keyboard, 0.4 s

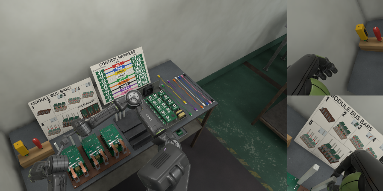R -333 1127 614, -4 100 3, -58 -4 82, 0, tips 15 37 124, 16 58 125, 6 44 70, -10 40 62, -21 40 56. L -376 958 312, 0 100 0, 99 0 -13, 65, tips 15 -6 124, 21 -87 125, 4 -87 125, -13 -87 122, -28 -90 109. Base. Camera 1339, 4 78 63, 100 -5 0

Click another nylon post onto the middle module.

R> a1 r3 middle 0 0 -3 ring 0 0 -1 little 0 0 -2
